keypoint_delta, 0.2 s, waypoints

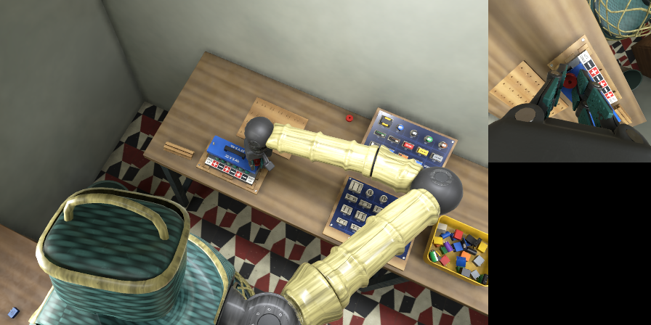R 55 1345 506, 0 100 0, -98 0 -18, 21. Base. Camera 2269, 1 94 35, 100 -1 0

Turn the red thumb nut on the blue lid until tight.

R500500500479500487521500513 B500500500
